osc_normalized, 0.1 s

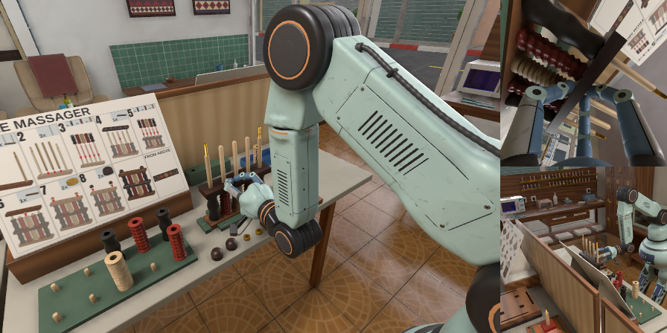R 526 21 950, 100 -4 -6, 6 3 100, 15, tips 0 -24 147, 8 8 143, -9 7 143. Base. Camera 31 322 1360, 69 -50 -53, -59 -80 -2

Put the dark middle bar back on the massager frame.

[0.000, 0.000, 0.000, 0.000, 0.000, 0.000, 0.61, 0.000, -0.018, 0.001, 0.033, 0.017, 0.006, -0.033, 0.016, 0.006, 0.000, 0.000, 0.000]
